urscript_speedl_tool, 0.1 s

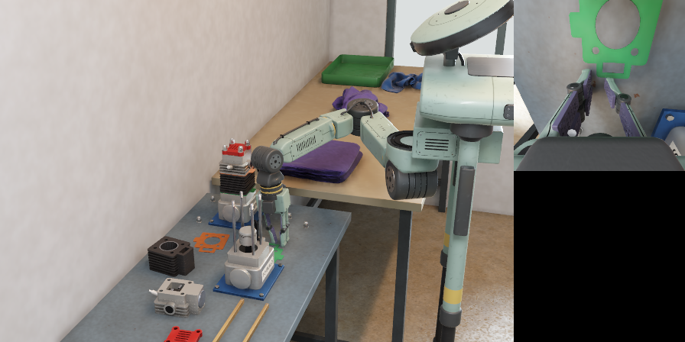R 35 972 1727, 11 99 -4, -93 12 34, 22. Base. Camera 992, -1 40 92, 100 3 0

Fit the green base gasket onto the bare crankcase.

speedl(in_tool([0.005, 0.002, -0.008, 0.00, 0.00, 0.00]), a=5)
rq_move(207)
set_base([0.000, 0.000, 0.00])
